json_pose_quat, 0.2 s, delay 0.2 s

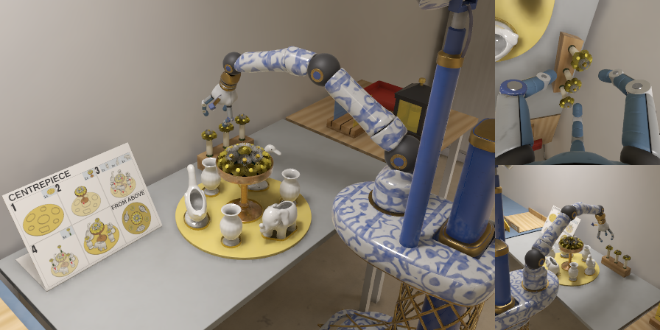R 746 56 256, 39 -11 -92, 88 -27 40, 73, tips 0 -44 147, 38 22 147, -38 22 147. Base. Camera -444 1310 1130, 54 -65 -53, -76 -65 1
{"arm": {"position": [0.746, 0.056, 0.256], "rotation": [0.163, 0.786, 0.584, 0.126], "gripper": 0.073, "thumb": [0.000, -0.044, 0.147], "index": [0.038, 0.022, 0.147], "middle": [-0.038, 0.022, 0.147]}, "base": [0.000, 0.000, 0.000]}

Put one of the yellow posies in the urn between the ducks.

{"arm": {"position": [0.769, 0.056, 0.228], "rotation": [0.153, 0.706, 0.674, 0.156], "gripper": 0.072, "thumb": [0.000, -0.045, 0.147]}}
